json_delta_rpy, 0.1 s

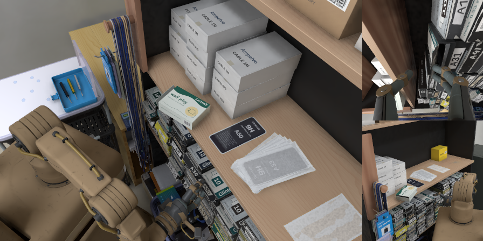R 238 -317 245, 98 -21 -1, -1 0 -100, 36, tips 0 -25 122, 10 25 123, -10 25 123. Camera -132 -469 1029, 54 32 -78, 51 -86 0

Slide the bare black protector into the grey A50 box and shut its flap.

{"arm": {"position": {"x": 0.8, "y": -0.1, "z": 3.6}}}
